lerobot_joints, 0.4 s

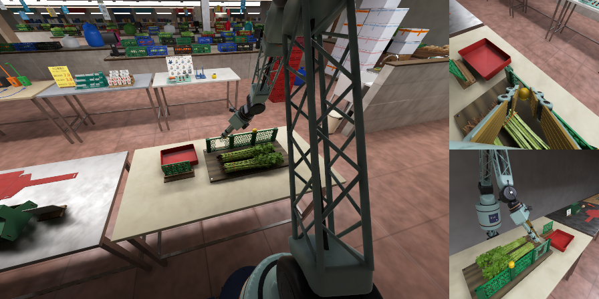R joints 12 39 115 -93 -25 -131, 859 -25 181, 45 34 -82, 62 -79 1, 30. Torso joints 221. Camera 61 189 797, 71 -19 -68, -25 -97 0
{"j1.pos": 11.7, "j2.pos": 39.2, "j3.pos": 115.1, "j4.pos": -93.0, "j5.pos": -25.3, "j6.pos": -131.4, "grip.pos": 17, "t1.pos": 221.2}

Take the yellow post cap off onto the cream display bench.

{"j1.pos": 8.4, "j2.pos": 41.7, "j3.pos": 117.1, "j4.pos": -96.7, "j5.pos": -30.7, "j6.pos": -140.7, "grip.pos": 0, "t1.pos": 221.2}
